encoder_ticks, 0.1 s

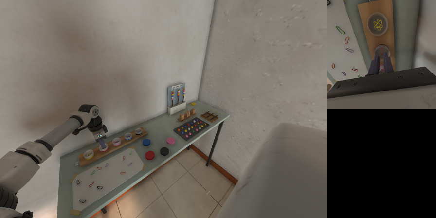R joints -38 97 88 87 84 93 37, 805 -54 55, 0 0 -100, 100 6 0, 13. Torso joints 537. Base. Camera 240 -56 551, 67 -54 -51, -62 -78 0
1612,3146,3046,3040,3002,3101,2473,13,537,0,0,2048

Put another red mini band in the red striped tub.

1599,3156,3041,3099,2989,3100,2320,19,537,0,0,2048
